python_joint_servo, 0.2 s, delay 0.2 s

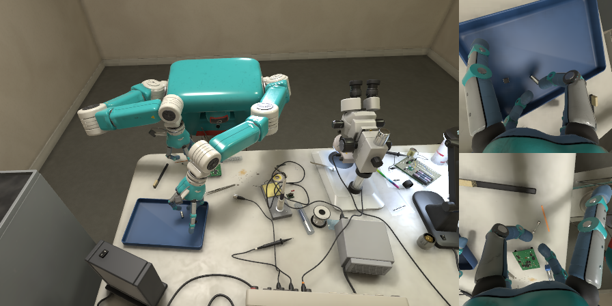R joints 111 54 -61 111 109 -102 -41, 433 -121 51, 0 1 -100, -60 80 1, 17, tips 0 -15 112, 94 0 110, 0 15 111, -92 0 112. L joints 121 13 -76 34 -73 73 -24, 652 -96 35, 19 -39 -90, 29 -85 43, 17, tips 0 15 111, 85 0 116, 0 -14 111, -86 0 116. Torso joints 126. Camera 1135 58 760, -71 -1 -71, 2 100 -3
right.servo_j([1.944, 0.934, -1.056, 1.932, 1.901, -1.774, -0.720])
right.gripper.move(0.017)
right.move_thumb(0.000, -0.015, 0.112)
right.move_index(0.094, 0.000, 0.110)
right.move_middle(0.000, 0.015, 0.111)
right.move_ring(-0.092, 0.000, 0.112)
left.servo_j([2.117, 0.232, -1.333, 0.600, -1.268, 1.273, -0.411])
left.gripper.move(0.017)
left.move_thumb(0.000, 0.015, 0.111)
left.move_index(0.085, 0.000, 0.116)
left.move_middle(0.000, -0.014, 0.111)
left.move_ring(-0.086, 0.000, 0.116)
torso.move(0.126)

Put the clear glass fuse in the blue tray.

right.servo_j([1.938, 0.934, -1.058, 1.938, 1.895, -1.768, -0.717])
right.move_index(0.097, 0.000, 0.108)
right.move_ring(-0.096, 0.000, 0.108)
left.servo_j([2.160, 0.425, -1.345, 0.849, -1.268, 1.380, -0.352])
left.gripper.move(0.021)
left.move_thumb(0.000, 0.017, 0.111)
left.move_index(0.096, 0.000, 0.109)
left.move_middle(0.000, -0.017, 0.111)
left.move_ring(-0.095, 0.000, 0.109)
